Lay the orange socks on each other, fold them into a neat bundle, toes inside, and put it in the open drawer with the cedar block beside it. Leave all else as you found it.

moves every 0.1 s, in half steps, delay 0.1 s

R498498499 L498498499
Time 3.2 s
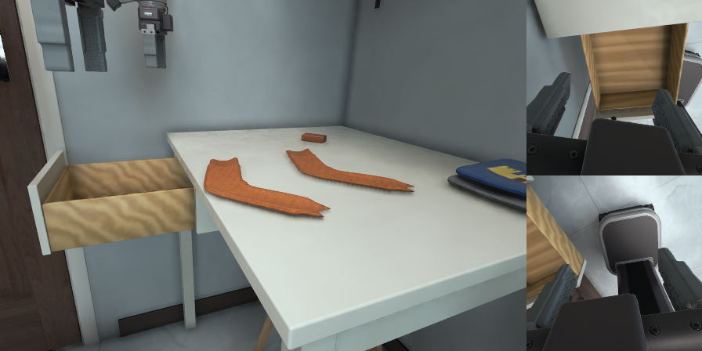C518 R436498363499600500510500401094e399401320 L429495466500600500511500401094e390404419

R498498499 B503500502
B512499507
L499498497 B524497514
B535496520
B545495526
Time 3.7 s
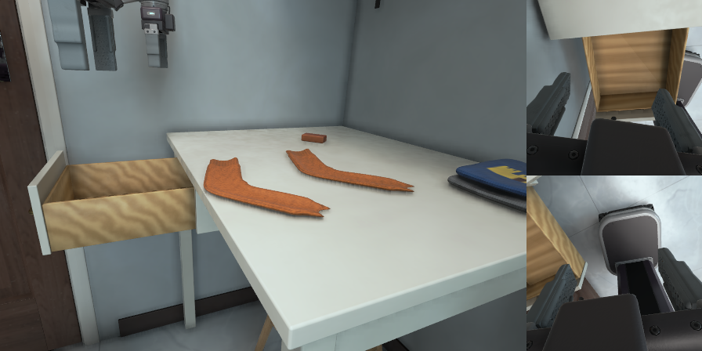C518 R444498366499600500514500401094e408401322 L432494469501600500515500401094e396404420

B554495531
B560494534
B564494537
B565494538
B565495538
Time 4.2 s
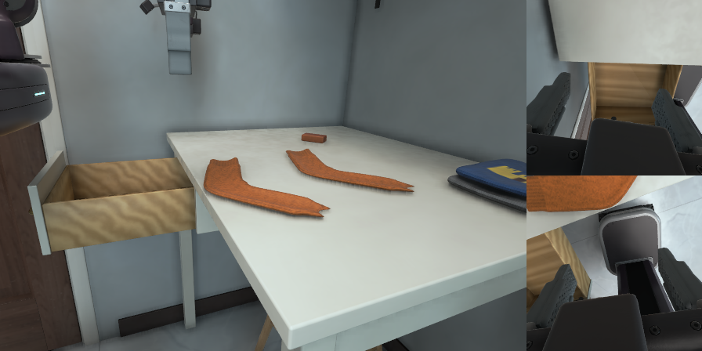C518 R472498379499600500526500404094e442401330 L448495479500600500527500404094e418404427

B563495536
B557495533
B550495529
B542496525
B531496518
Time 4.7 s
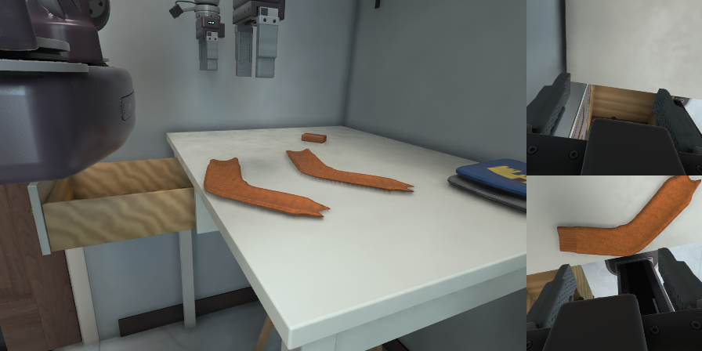C518 R496498394499600499538500407094e471401342 L460495491500600500539500408094e436404435

B520497512
hold
hold
hold
hold
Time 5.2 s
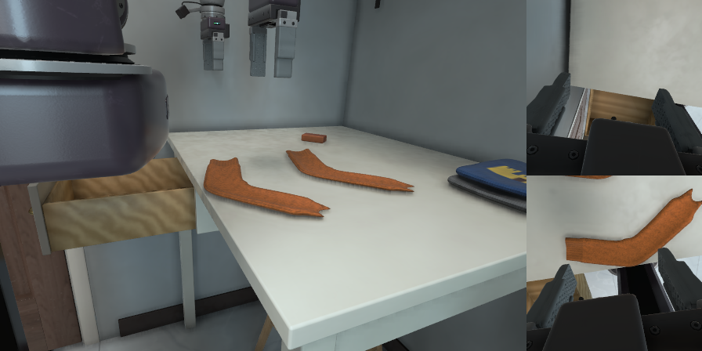C518 R499498396499600499540500408094e476401344 L461495493501600500541500409094e439404436

hold
hold
hold
hold
R501504492500496500460 L500504484500502500460
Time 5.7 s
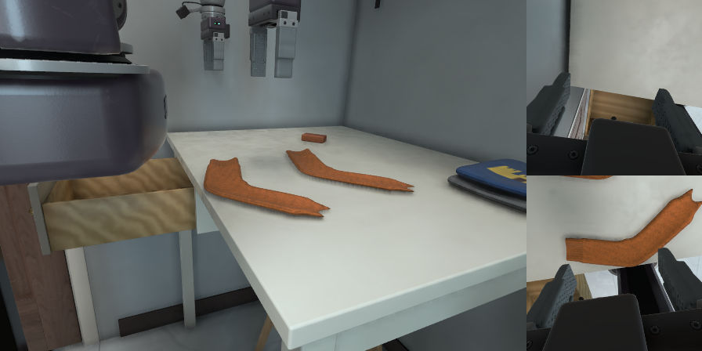C518 R500498397499600499539500408094e477401344 L461495493500600500541500409094e439404437

R506512482500492500460 L507512469500504500460
R513524472500488500460 L514524446500508500460
R518532461502482499483 L516534424500510500500
R520538454502478499500 L517540411500512500500
R520540451502476499500 L519542407500512500500
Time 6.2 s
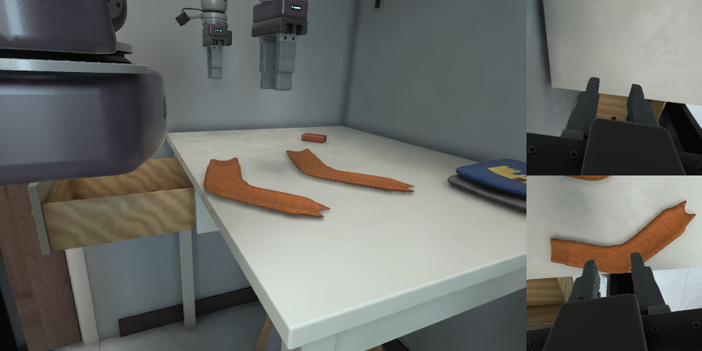C518 R504505389499600500552500414038e479402343 L465503478500600500534500406034e440402430

R520542451499476498500 L520546406500512500500
R521542453499476498500 L520546406499514498500
R523542452502476499500 L522546404499514498500
R522542450502476499500 L522544404499512498500
R522542450499476498500 L520544403499512498500
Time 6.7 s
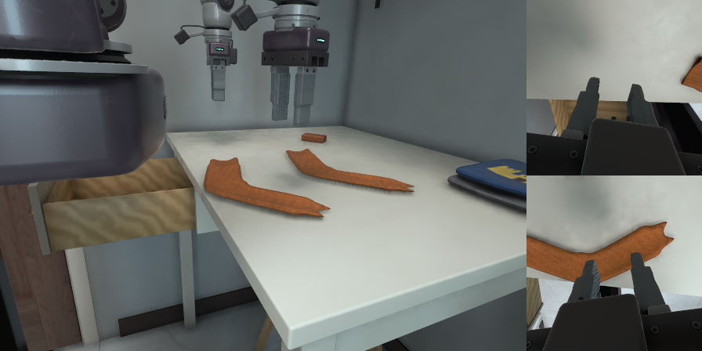C518 R510517376499600501570501428038e485405342 L471516453500600501522501403034e445402422

R523542452499476498500 L520546406500514500500
R521544453499476498500 L521546407500514500500
R521542453499476498500 L522546404497514500500
R520540454500478500500 L520544408497512500500
R518536458500480500500 L517540418499510498500
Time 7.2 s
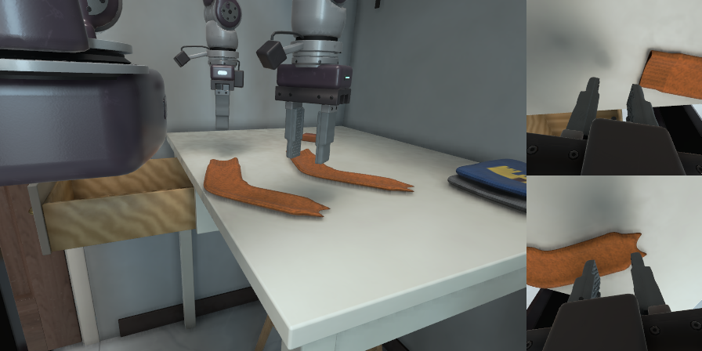C518 R516529364499600500584501445038e493410341 L477528428499600501510501401034e456406415

R514526469499484498500 L513530439499508498500
R507516479500490497500 L508518461499506498500
R503506490 L502508480
R499500496500498500500
hold
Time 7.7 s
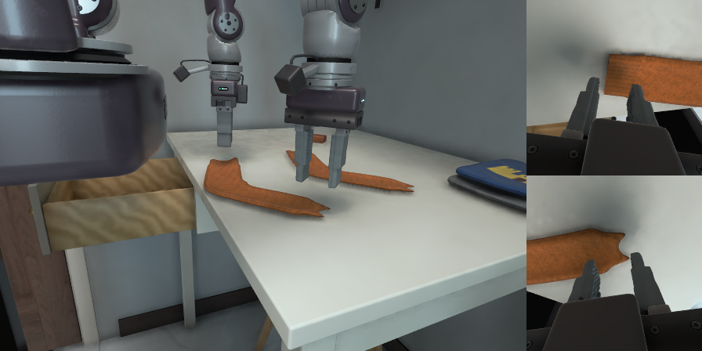C518 R518533359500600500588500453038e497412341 L479533419500600501506501400034e461409411

hold
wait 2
L499498498
L498498497
R497496500
hold
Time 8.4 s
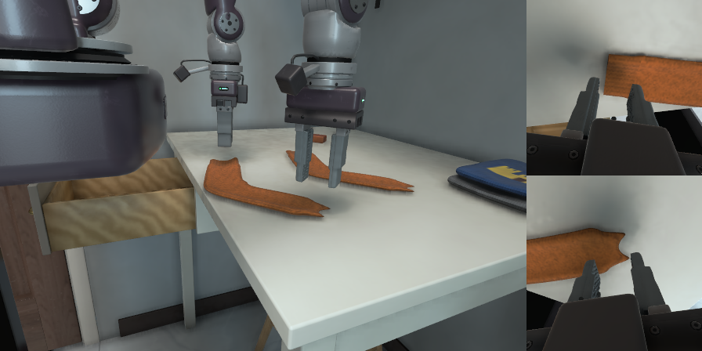C518 R518533359500600500588500453038e497412341 L479533419500600500506500400034e461409411

R499498498
hold
R499506498 L497504500497500500500
R498520501501500502500 L496518501494498499500
R498532501502500503500 L497530502494496499500
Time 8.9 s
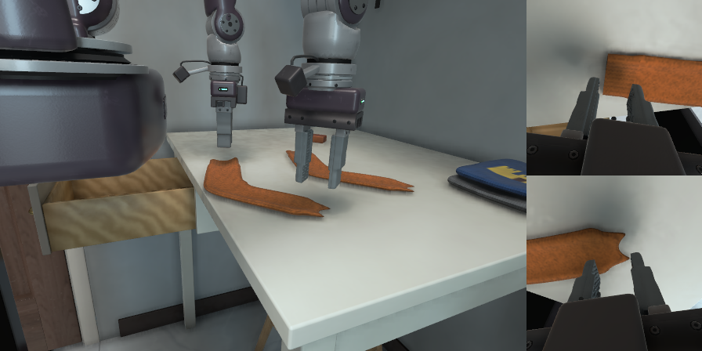C518 R518535360499600501588501453038e498413341 L479535419500600498506498400034e462411413

R498542501502500506500 L497540502496496498500
R498540501 L496538501497496500500
R498528501 L494528499
R497516500 L496516498
R499508498 L499508498
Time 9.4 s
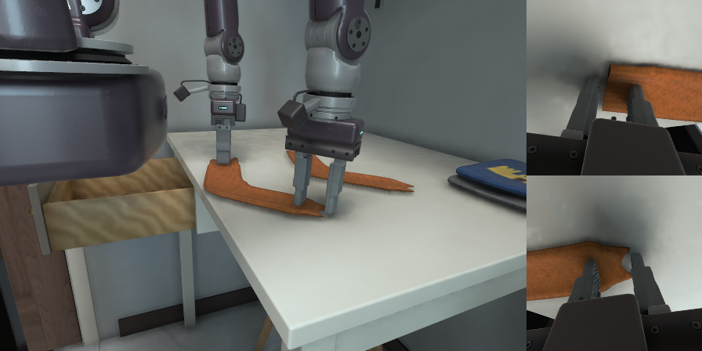C518 R518544360496600501588504453038e503420345 L478544419500600496509496400034e465418415

R499504498 L502504499
R499504498 L499504498
R499504498
R499504498
hold
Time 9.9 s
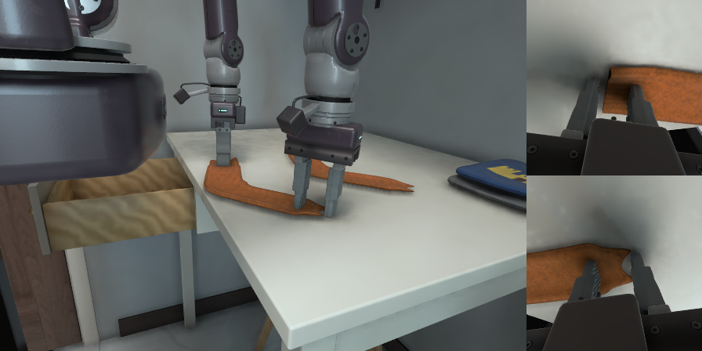C518 R518545360497600502588504453037e503421345 L478544419501600496509496400034e465419415

hold
R496504501 L499504496
R488504504 L499502488
R482502506500500500490 L499502483500502500466
R481502508500500500490 L501502482
R487502505500500500490 L500504487500500500500
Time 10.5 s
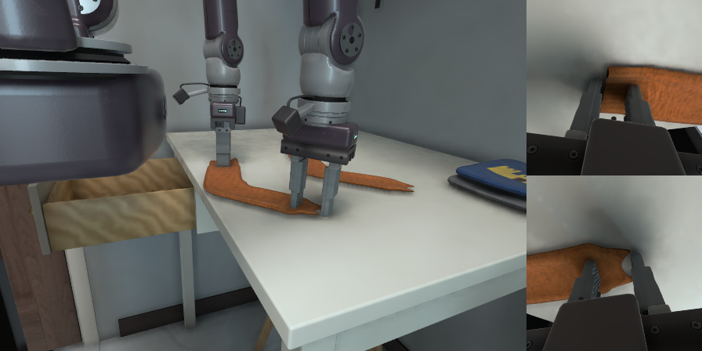C518 R516545361497600502588503453028e502421346 L479544417501600496508496400003e465419413

R492502503501500502490
R496502501501500502490
R499502498500500500491
R499502498500500500492 L498504497
R499504498500500500495
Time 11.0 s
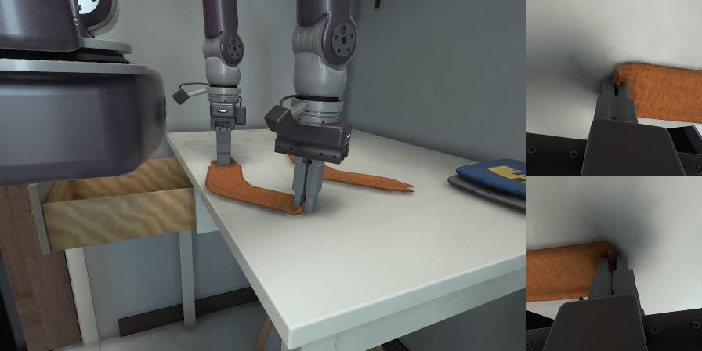C518 R515545362497600502588504453007e501421346 L479544416501600496508496400003e465419413

hold
hold
hold
R502488499499500498500 L499490498501500502500
R506468501498500497500 L502472503504500502500
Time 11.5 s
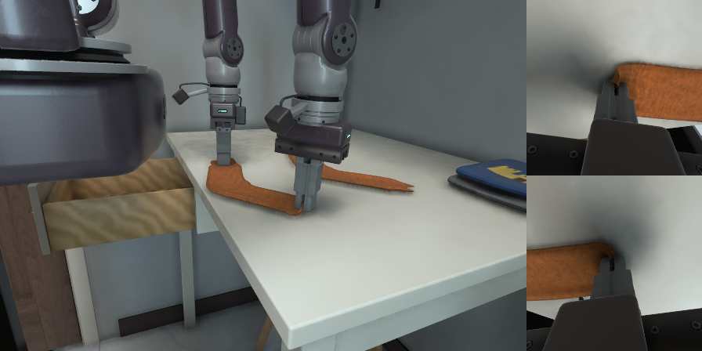C518 R515545362497600502588504453003e501420346 L479544416501600496509496400003e465418413

R518442506496500495500 L514446512506500501500
R530424512496500495500 L525428519506500501500e480442490
R546424523498498497500 L539428528e463456488
R560436532 L552436538
R576458542498498501500 L569456545
